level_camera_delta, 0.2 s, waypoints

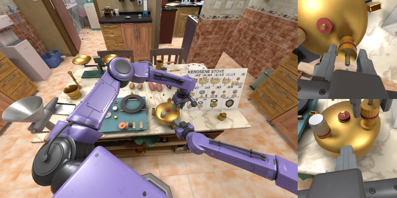R 167 607 337, -28 51 81, 94 -1 33, 0. L 192 572 424, 0 100 1, 93 0 36, 40. Base. Head 31 49. Camera 701, 0 75 66, 100 0 0

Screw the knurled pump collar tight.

R500510500497500500500 L500501502500494500500 B500500500 E499500
